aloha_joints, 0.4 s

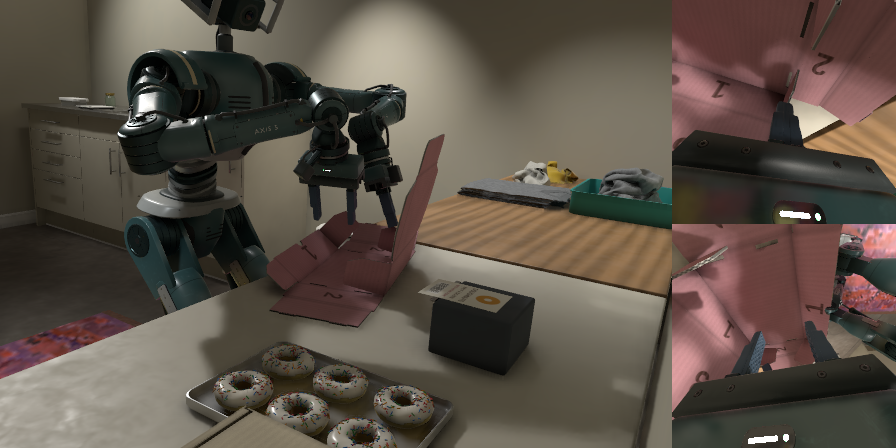R joints 67 47 -59 94 92 -95 -59, 478 -202 919, -7 33 -94, -98 -21 0, 57. L joints 89 11 -98 89 67 -76 96, 520 -26 880, 39 -3 -92, -20 97 -12, 0. Torso joints 345. Base. Camera 982 -1088 1157, -48 84 -24, 86 50 5
[1.561, 0.189, -1.713, 1.552, 1.163, -1.323, 1.671, 0.00, 1.174, 0.828, -1.027, 1.644, 1.614, -1.654, -1.022, 0.52, 0.345, 0.000, 0.000, 0.000]

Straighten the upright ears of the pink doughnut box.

[1.554, 0.187, -1.719, 1.542, 1.160, -1.318, 1.667, 0.00, 1.168, 0.962, -1.037, 1.715, 1.543, -1.710, -1.078, 0.73, 0.345, 0.000, 0.000, 0.000]
